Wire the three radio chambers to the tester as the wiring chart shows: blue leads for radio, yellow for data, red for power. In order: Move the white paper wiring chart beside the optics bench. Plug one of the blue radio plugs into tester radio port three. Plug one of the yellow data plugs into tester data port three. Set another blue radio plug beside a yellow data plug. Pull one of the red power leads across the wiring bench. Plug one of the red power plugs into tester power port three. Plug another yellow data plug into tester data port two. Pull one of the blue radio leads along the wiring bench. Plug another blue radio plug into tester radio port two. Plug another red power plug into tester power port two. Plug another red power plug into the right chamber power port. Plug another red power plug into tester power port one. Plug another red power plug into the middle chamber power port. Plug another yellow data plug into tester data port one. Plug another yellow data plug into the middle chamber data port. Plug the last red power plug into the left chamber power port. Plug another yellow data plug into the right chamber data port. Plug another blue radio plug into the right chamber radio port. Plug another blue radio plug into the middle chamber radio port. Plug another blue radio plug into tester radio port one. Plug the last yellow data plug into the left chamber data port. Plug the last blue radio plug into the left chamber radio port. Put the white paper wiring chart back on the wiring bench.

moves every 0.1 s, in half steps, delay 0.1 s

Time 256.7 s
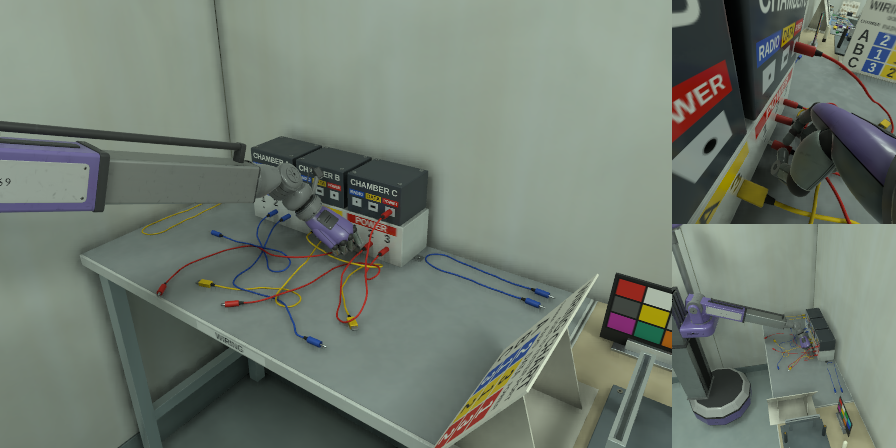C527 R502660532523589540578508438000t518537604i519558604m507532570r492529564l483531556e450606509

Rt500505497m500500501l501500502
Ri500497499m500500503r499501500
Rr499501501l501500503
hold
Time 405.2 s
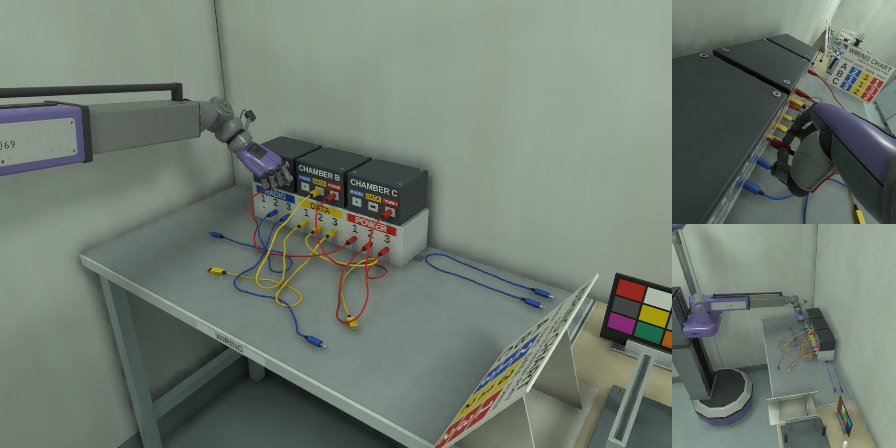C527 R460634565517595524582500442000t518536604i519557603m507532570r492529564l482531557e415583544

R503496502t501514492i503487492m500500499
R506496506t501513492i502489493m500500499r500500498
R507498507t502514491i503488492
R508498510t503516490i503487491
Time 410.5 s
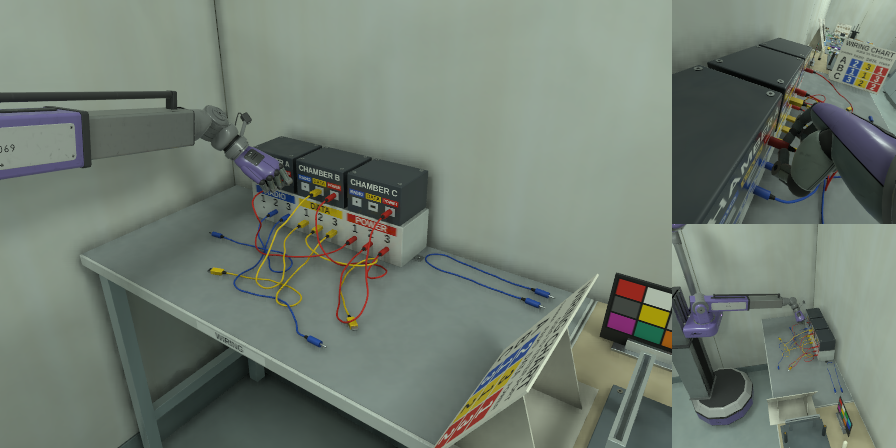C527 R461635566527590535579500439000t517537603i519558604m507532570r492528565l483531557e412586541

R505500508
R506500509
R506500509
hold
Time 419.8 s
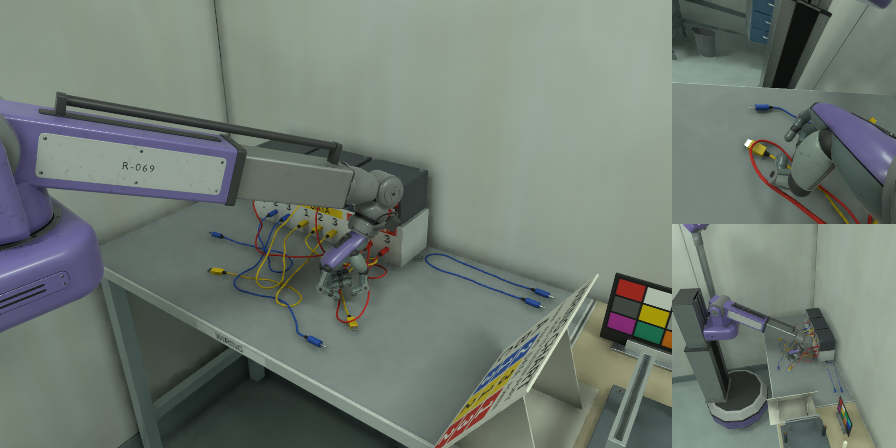C527 R500657475514595474404507474006t517530604i518566605m506536586r492531578l482532570e498600488

R506518494t500505500i500495499
R507528493i501495499
R505530492
R503532492t500498500i500499500
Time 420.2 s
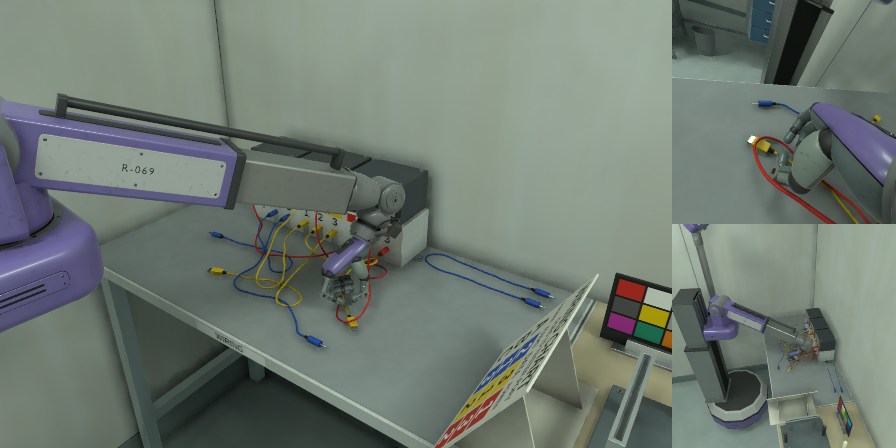C527 R501662474514595473404507474000t517534604i519561604m506536586r492531578l482532570e499604487

R501528494t500501499i500496499m500500499r500500498l501500499
R500524496t500500501i500499500m500501501r499500500l500500501
R500516496t500500501l500500501
R500508496t500498500i499503500
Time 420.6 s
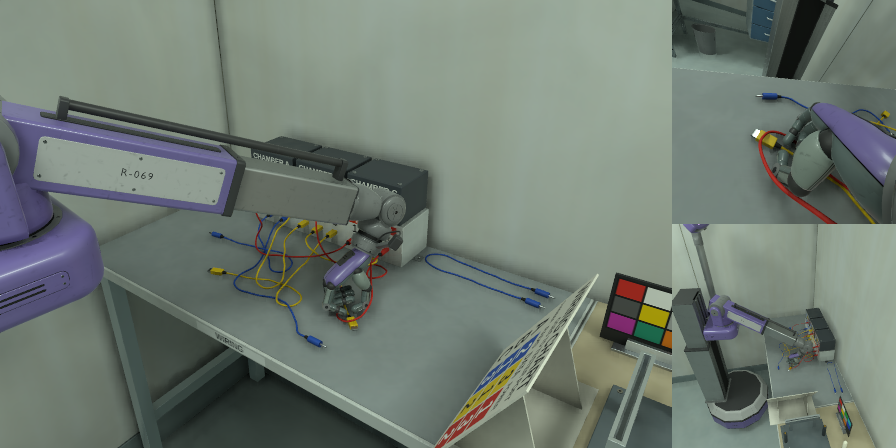C527 R501667473514595473404507474000t517534604i519560604m506536587r491531578l481532570e499608487

R502502497t500497500i499504501
R502500497t500497500i499505501r501500500
R501500494t500497500
R502500489i499505502
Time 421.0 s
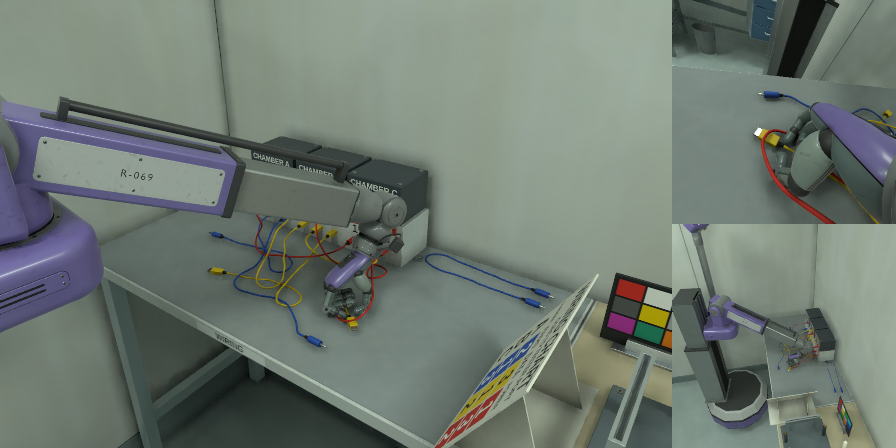C527 R502667473514595474404507474004t517531604i518563604m506537587r492531578l481532571e500609486

R503502483t500499500i499505502
R504502482
R504502479i499505502
R503504483
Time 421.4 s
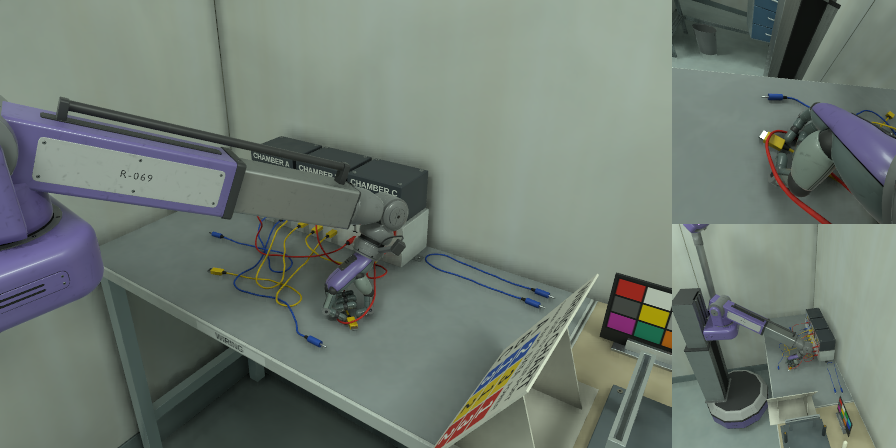C527 R502667470514595473404507474006t517530604i518565604m506537587r492531579l482532571e500609484

R502504485
Ri499504503
Rt500503500i500499501
R500506496t500505500i500497501
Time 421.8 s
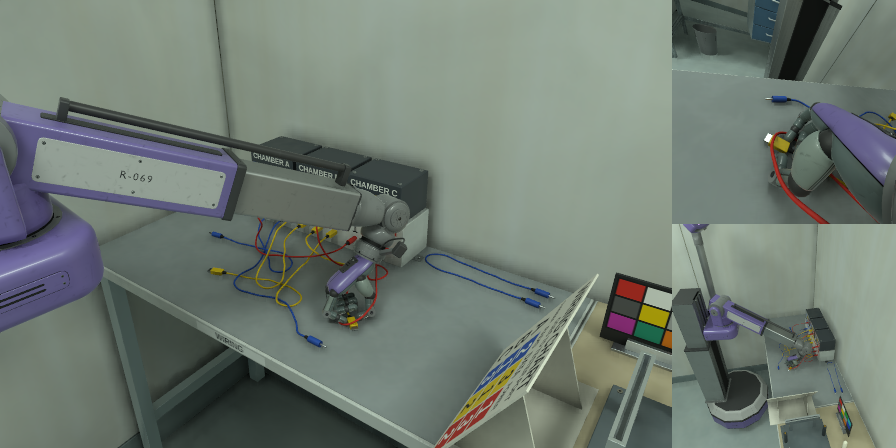C527 R502667469514595473404507474005t517530604i518564604m506537587r492531579l482532571e501609483

Ri500497501
Rt500503500i500497501
Rt501501499i500499500m500499499r500500499l501500500
Rt501505497i501496498m500498496r500499496l501500497
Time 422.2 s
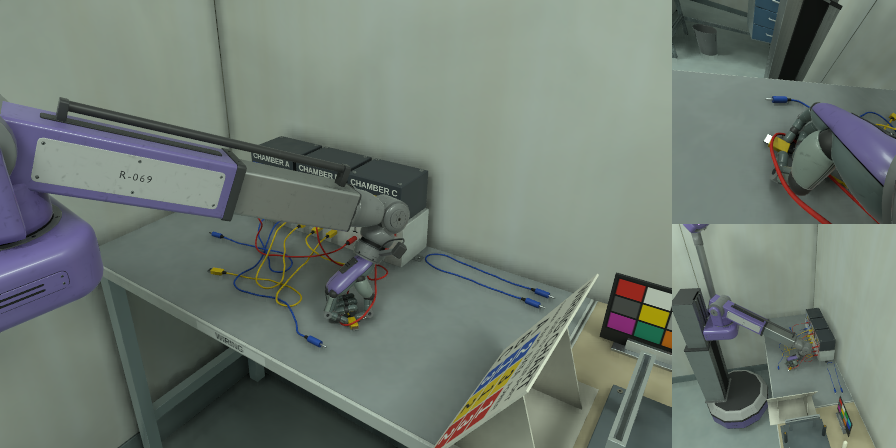C527 R502667469514595473404507474001t517533604i519561603m506536587r492531578l482532571e501609482

Rt501509496i501492497l502499496
Rt501509496m500498496r500499496l502499496
Rm501498496r500499496l502499496
Rt501509496i501492497m501498496r500499496l501499496
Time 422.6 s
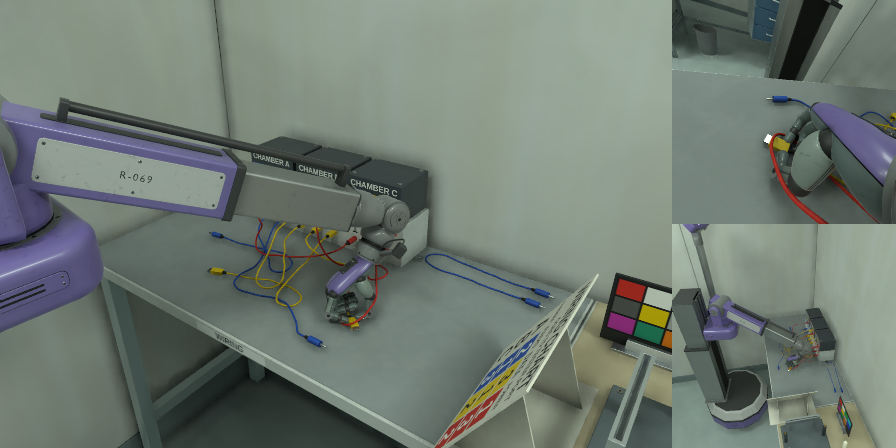C527 R502667469514595473404507474000t517534604i519560603m506534582r492530574l483531565e501609482

R500502500m500499496r500499496l501499496
R499496502m500499496r500499496l501499496
R497494508m500499496r500499496
R495492516t501509495i502491496m500499496r500499496l500500498
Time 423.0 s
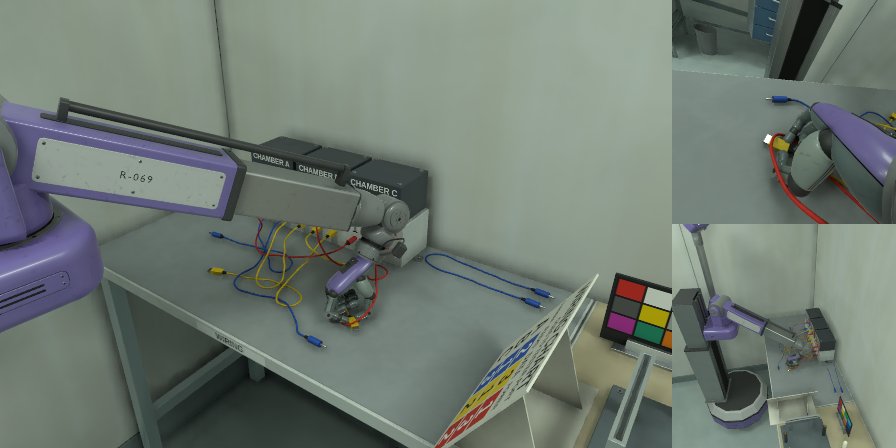C527 R502667469514595473404507474000t517535604i519560604m507532577r492529569l484530560e500608483

R490490527t501507496i501494497m500499496r500499496l500501498
R488490535t501504498i501496498m500500496r500500496
R486486538
R485482535
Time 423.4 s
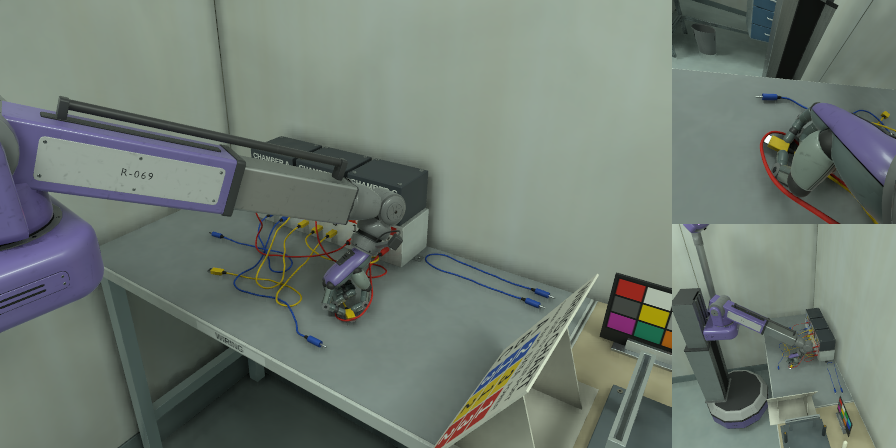C527 R500665475514595473404507474000t518534604i519561604m507532572r492528566l483530558e499607488

R486470529r499501498
R486458522
R489450514
R489450507502502501500
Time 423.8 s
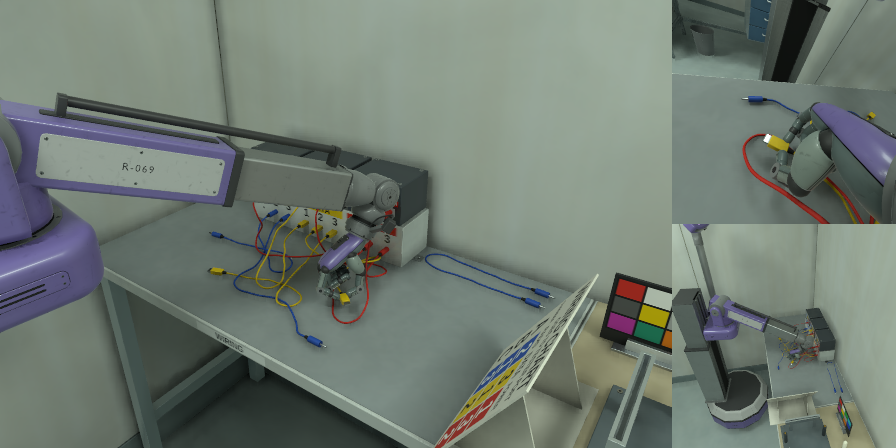C527 R498658480514595473404507474000t518534604i519561604m507532572r492529565l483531557e496601492

R492458502
R494472499
R497486498
hold
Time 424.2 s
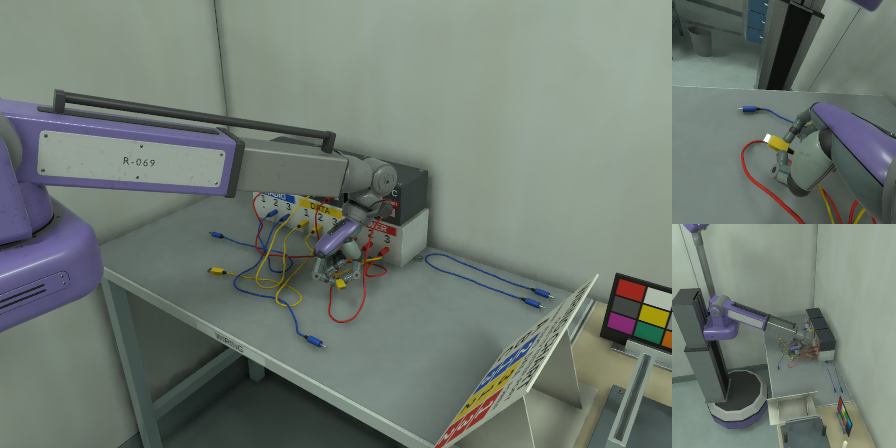C527 R497652481514596474404507474000t518534604i519561604m507532572r492529565l483531557e495596492

hold
hold
R501492498500508500500
R500484500503518499500
R499474502504532500500
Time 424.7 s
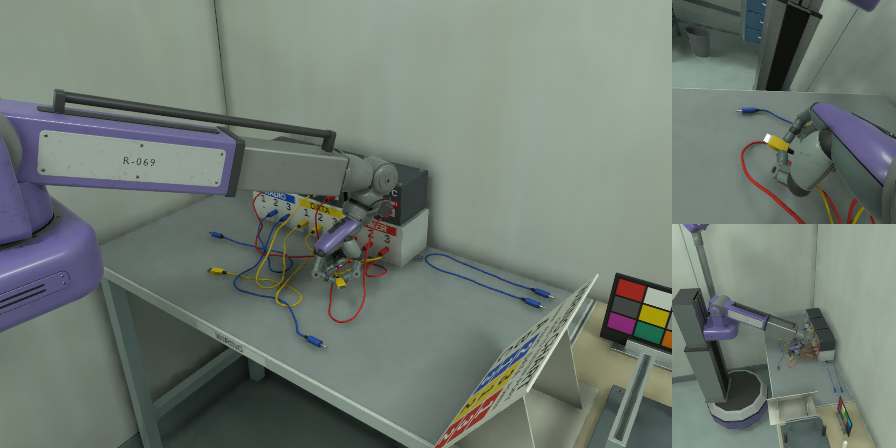C527 R497651481513596474402507480000t518534604i519561604m507532572r492529565l483531557e496594491

R499468502506542501500
R500464504506552501500
R499464506509558501500t500506497i501494497
R496464510507558500500t500507497i501493497r500500498
